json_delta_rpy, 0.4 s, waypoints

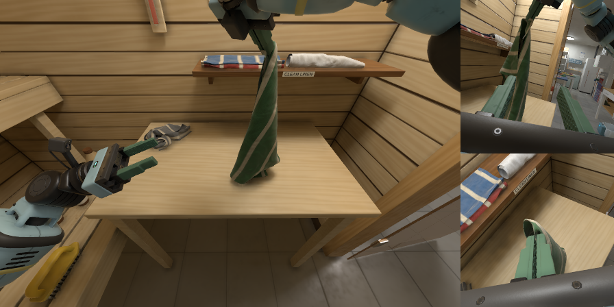R 607 -76 1214, 54 -53 -65, -70 -71 0, 2. L 474 178 1034, 30 -92 26, -95 -31 -1, 59. Base. Head 0 42. Camera 216 0 1262, 74 0 -67, 0 -100 0

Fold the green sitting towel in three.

{"right": {"position": {"x": 0.0, "y": -1.4, "z": 10.9}, "rotation": {"roll": -2.2, "pitch": 1.5, "yaw": 1.7}, "grip": 0.01}, "left": {"position": {"x": 0.2, "y": -0.3, "z": 0.2}}, "base": {"forward": 0.4, "left": 0.0, "turn_left": 0.0}, "head": {"pan": -0.1, "tilt": 0.0}}
